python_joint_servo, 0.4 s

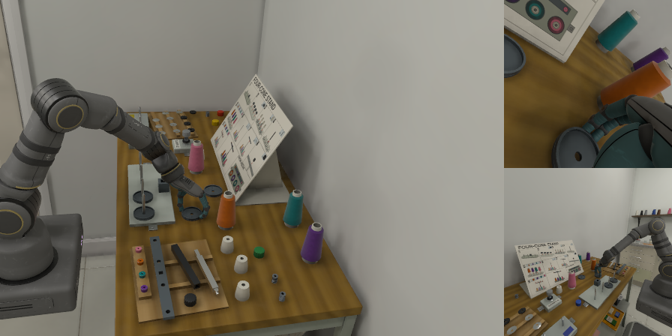R joints 2 21 34 116 -67 47 107, 473 132 13, 0 0 -100, 87 -50 0, 50, tips 13 9 105, 18 72 105, 4 72 105. Torso joints 383. Base. Camera 314 -892 780, 26 82 -51, 97 -24 10
arm.servo_j([0.039, 0.372, 0.602, 2.022, -1.170, 0.824, 1.870])
arm.gripper.move(0.050)
arm.move_thumb(0.013, 0.009, 0.105)
arm.move_index(0.018, 0.072, 0.105)
arm.move_middle(0.004, 0.072, 0.105)
torso.move(0.383)
base.move(0.000, 0.000, 0.000)

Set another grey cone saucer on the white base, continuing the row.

arm.servo_j([0.104, 0.235, 0.662, 2.026, -1.015, 0.796, 1.643])
arm.gripper.move(0.034)
arm.move_thumb(0.014, 0.028, 0.102)
arm.move_index(0.017, 0.058, 0.105)
arm.move_middle(0.004, 0.063, 0.104)
